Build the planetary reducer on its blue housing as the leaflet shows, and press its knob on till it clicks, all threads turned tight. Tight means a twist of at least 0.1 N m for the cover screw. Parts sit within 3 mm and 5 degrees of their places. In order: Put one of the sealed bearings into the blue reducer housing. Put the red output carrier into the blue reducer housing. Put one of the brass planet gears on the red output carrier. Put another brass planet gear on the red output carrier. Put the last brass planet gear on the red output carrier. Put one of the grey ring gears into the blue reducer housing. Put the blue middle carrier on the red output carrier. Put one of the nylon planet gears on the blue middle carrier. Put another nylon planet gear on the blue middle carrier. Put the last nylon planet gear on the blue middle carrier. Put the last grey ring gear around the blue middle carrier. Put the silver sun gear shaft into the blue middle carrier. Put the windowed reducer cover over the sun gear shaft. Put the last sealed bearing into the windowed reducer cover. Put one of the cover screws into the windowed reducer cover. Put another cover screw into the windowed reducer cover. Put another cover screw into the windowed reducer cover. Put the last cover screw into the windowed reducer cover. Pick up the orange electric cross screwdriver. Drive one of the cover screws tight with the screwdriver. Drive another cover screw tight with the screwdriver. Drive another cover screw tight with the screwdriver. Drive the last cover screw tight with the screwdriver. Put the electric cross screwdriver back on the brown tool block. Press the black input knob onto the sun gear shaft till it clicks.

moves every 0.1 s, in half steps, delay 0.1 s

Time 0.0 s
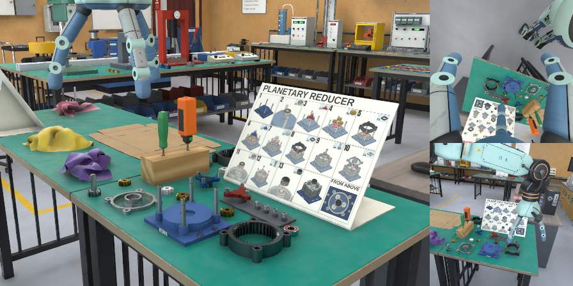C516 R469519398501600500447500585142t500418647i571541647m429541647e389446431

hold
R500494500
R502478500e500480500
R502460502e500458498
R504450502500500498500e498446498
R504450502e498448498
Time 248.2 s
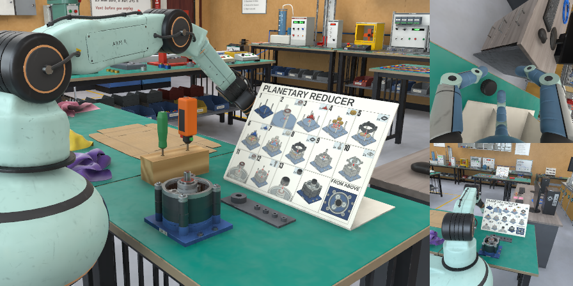C516 R559595592570571511556456430055t500464647i531518647m469518646e472508522

hold
R500510500
R498522501
R498528501
R499526502
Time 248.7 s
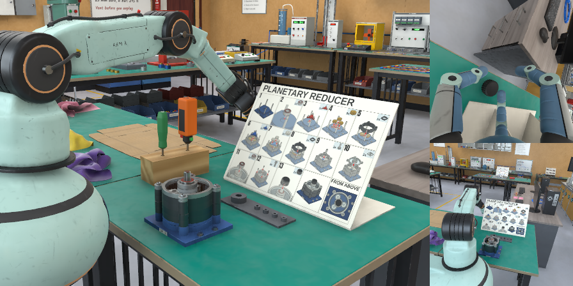C516 R559597592569571511556457430055t500464647i531518647m469518646e472510522

R497522503
R495516505501498502500
R486504513504496507500
R476502520506494514500m498498500
R468500525507490519500
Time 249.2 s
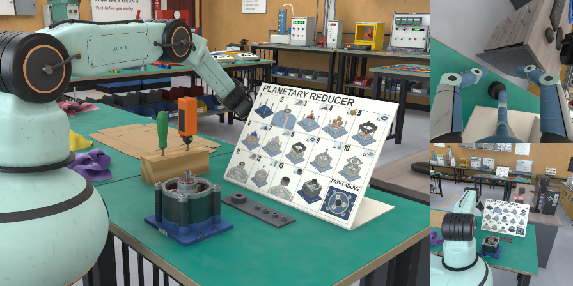C516 R557602593568573513558459430055t500464647i531518647m471521646e472513523

R467500524507490521500m496496501
R463500521506490522500
R462500519504492524500m495496501
R459502514500492523500m494496501
R458504509498492524500m493495501
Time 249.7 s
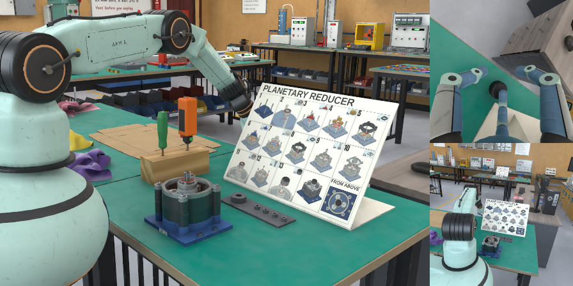C516 R547601600552583522570474433055t500464647i531518647m472520646e471509522

R458504503496492524500m492495501
R457504499495492526500m491495502
R456506494493494525500m491496502
R456508492489494524500m491497502
R456508488489494524500m491498502
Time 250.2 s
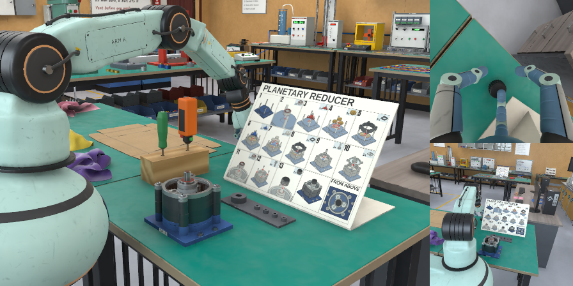C516 R535601601532592522578487439054t500464647i531518647m471516646e471506522

R458510487490496522500m491500502
R459510483488496522500m491501502
R458512480485496523500m491502502
R460512481486496521500m491503502
R464510482488496520500m492504502
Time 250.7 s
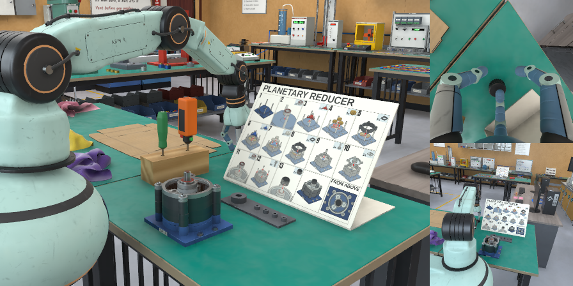C516 R523602597512598513583497444055t500464647i531518647m469514646e471507523

R473508484489496516500m492504502
R482504489493498511500
R491494489496498505500m494503501
R495484486498498501500m496503501
R495482472496494501500m502501500
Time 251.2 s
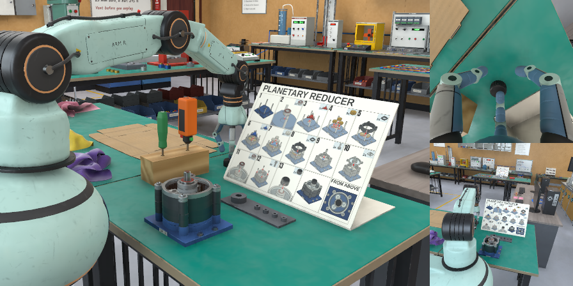C516 R516602593500600505585503447059t500464647i531518647m463518648e471508523

R494490461494488500500m506499499
R493496463494488500500m506498499
R495498474494492500500
R498500485
hold
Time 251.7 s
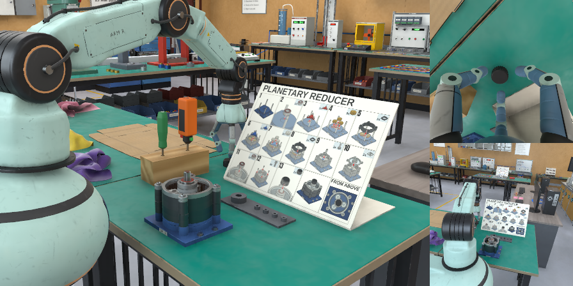C516 R515600585500600501589500454057t500464647i531518647m467518647e471498521

hold
hold
hold
R497506495
R496516491
R498528491
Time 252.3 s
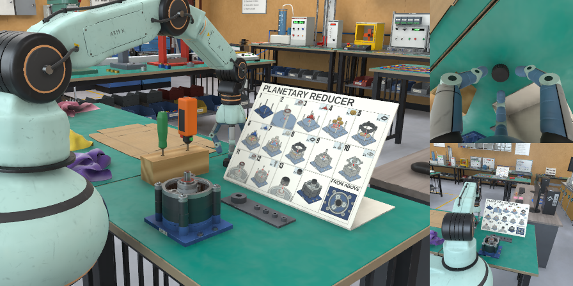C516 R514601584500600500589500454056t500464647i531518647m468518647e471498521

R498536493
R497532495
R499522498
R500512500
hold
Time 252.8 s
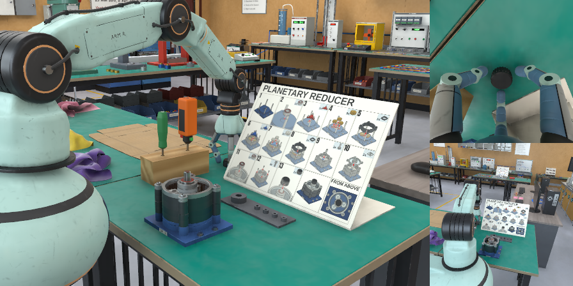C516 R514608583500600500589500454056t500464647i531518647m468518647e471501521

hold
Rt500506500i495497500m507497499
Rt500512500i490494500m512494499
Rt500512500i490494500m511494500
Rt500502500i496497500m504498500
Rt500508497i490494496m510495496
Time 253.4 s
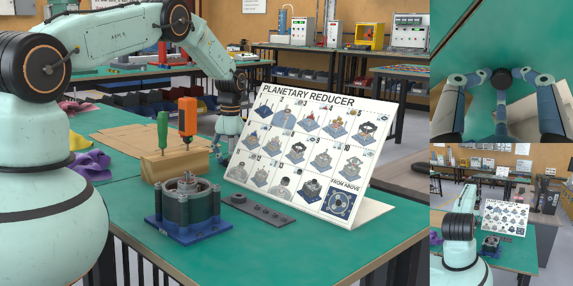C516 R514608583500600500589500454037t500474647i524514647m477513647e471502521

Rt500517492i479488488m521488488
Rt500526487i469483480m530483480
Rt500525487i469482480m530483480
Rt500525487
hold
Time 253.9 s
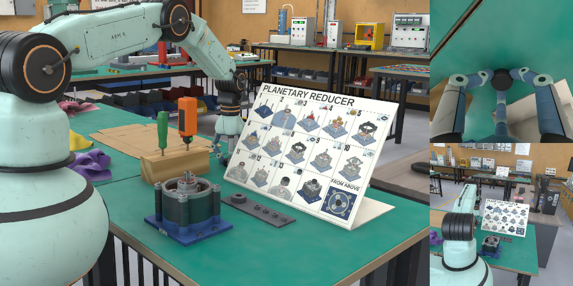C516 R514608583500600500589500454033t500476646i522513646m479512645e471502521

hold
R500490500
R500476500
R494452507
R486434513
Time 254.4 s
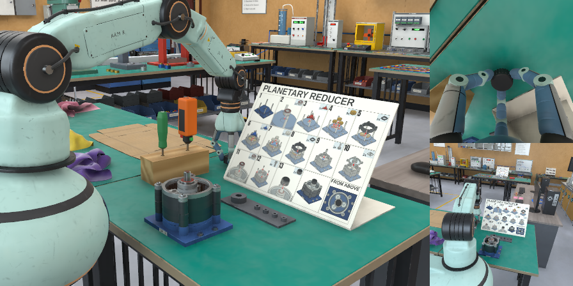C516 R514604583500600500589500454033t500476645i522513646m479512645e471500521

R479414515502500501500
R475400508504500501500
R481392485504500501500
R494394455503498503500t500526485i466481477m532481477
R505400429t500526486
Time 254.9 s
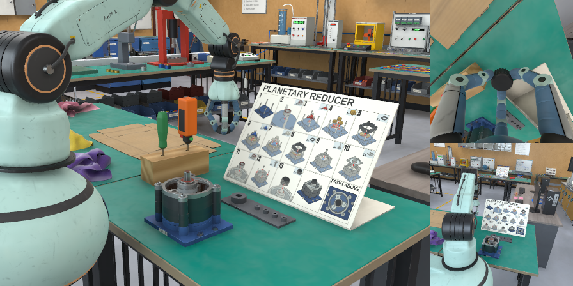C516 R509579583500600503589502454033t500476645i522513646m479512645e466482517

R512410412501498502500
R515418398502498501500
R513428392500496500500
R507440384499496502500
R500452378499496502500
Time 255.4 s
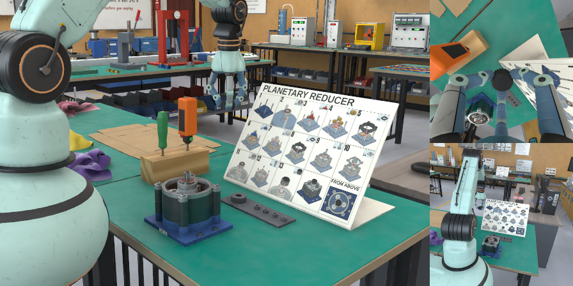C516 R511557557499600506590503457032t500477645i522513646m479512645e462456497

R490466375499496502500
R483480371499496502500
R475494371499496502500
R468506373500496500500
R463516376500496500500
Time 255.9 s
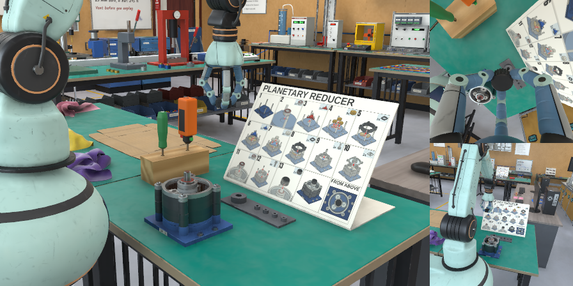C516 R506550523499600508592504460032t500477645i522513646m479512645e454439476

R456526378499496502500
R453534384499496502500
R454542388499496502500
R454550394500496500500
R455554407500496500500
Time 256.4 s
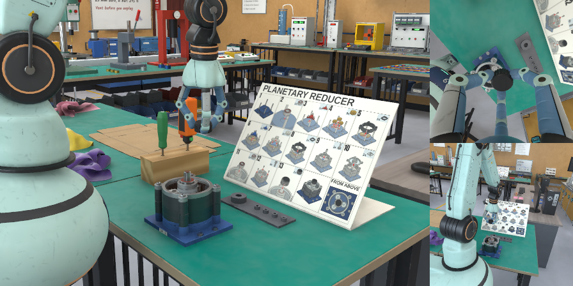C516 R494559492498600509593505464032t500477645i522513646m479512645e445432461

R465554432500496500500
R478552459
R491542481
R496530493
R499516498
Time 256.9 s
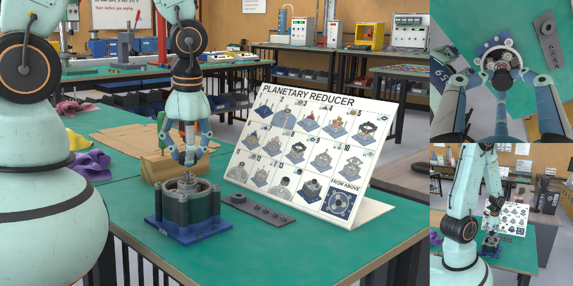C516 R487572479498600509594505466032t500477645i522513646m479512645e450433460

hold
hold
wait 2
R501504502
R501512504
R499518504
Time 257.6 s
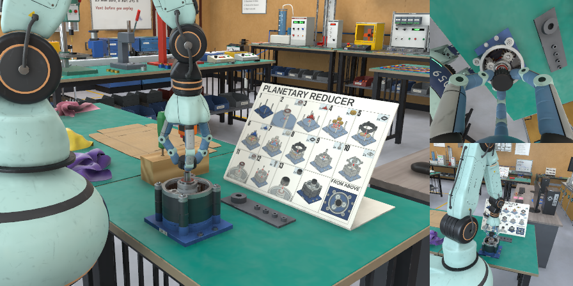C516 R487574479498600509594505465032t500477645i522513646m479512645e452434461

R499520502
R500518500
R500516500
R500510500502500501500
hold
